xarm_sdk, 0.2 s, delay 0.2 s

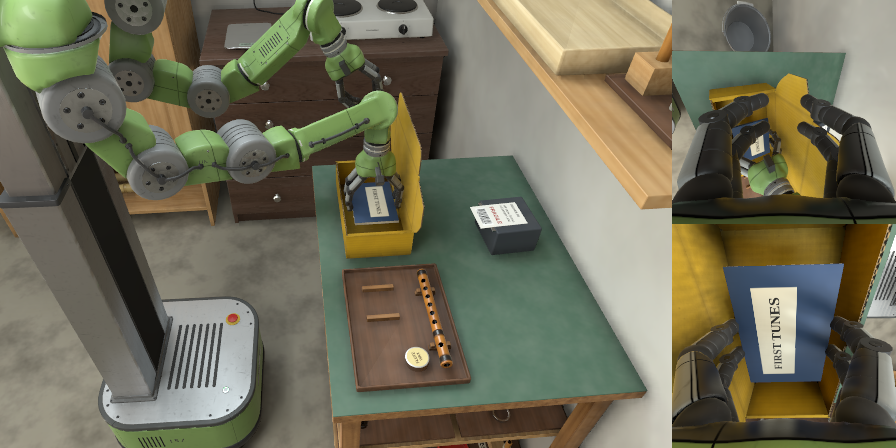R 574 45 73, 0 0 -100, -100 -2 0, 99, tips 18 -57 148, 18 59 147, -18 59 148, -18 -57 148. L 571 235 247, 50 1 -86, 86 1 50, 34, tips 18 25 147, 18 -25 147, -18 -25 147, -18 25 146. Base. Camera 422 -909 894, 4 73 -68, 100 -6 0
right.set_servo_cartesian([573.6, 45.4, 72.8, 180.0, -0.1, -88.8])
right.set_gripper_position(670)
right.move_thumb(18.4, -56.6, 147.8)
right.move_index(18.4, 58.7, 147.4)
right.move_middle(-18.4, 58.6, 147.9)
right.move_ring(-18.4, -56.8, 148.0)
left.set_servo_cartesian([570.8, 235.3, 247.3, 149.9, -0.2, 91.0])
left.set_gripper_position(232)
left.move_thumb(18.4, 25.5, 146.5)
left.move_index(18.4, -24.9, 146.6)
left.move_middle(-18.4, -24.9, 146.6)
left.move_ring(-18.4, 25.0, 146.5)
base.move(0.0, 0.0, 0.0)

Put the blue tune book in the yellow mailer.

right.set_servo_cartesian([574.3, 45.0, 22.6, 180.3, 0.0, -88.9])
right.set_gripper_position(571)
right.move_thumb(18.4, -42.5, 148.7)
right.move_index(18.4, 34.8, 148.4)
right.move_middle(-18.4, 33.0, 149.0)
right.move_ring(-18.4, -33.1, 148.9)
left.set_servo_cartesian([570.6, 235.1, 247.5, 149.9, -0.3, 91.0])
left.set_gripper_position(234)
left.move_thumb(18.4, 25.4, 146.5)
left.move_index(18.4, -25.0, 147.0)
left.move_middle(-18.4, -25.0, 147.0)
left.move_ring(-18.4, 25.0, 146.9)
base.move(0.0, 0.2, 0.0)
